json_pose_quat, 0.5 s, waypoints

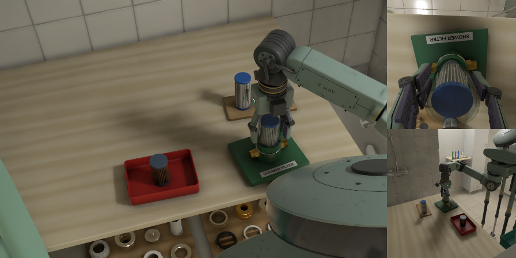R 657 -117 95, 0 0 -100, 4 100 0, 66. Camera -120 273 1021, 67 -17 -72, -31 -95 -6
{"arm": {"position": [0.657, -0.117, 0.095], "rotation": [0.001, -0.019, -1.000, 0.000], "gripper": 0.066}}

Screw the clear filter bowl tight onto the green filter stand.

{"arm": {"position": [0.658, -0.117, 0.095], "rotation": [0.001, 0.511, -0.860, 0.000]}}
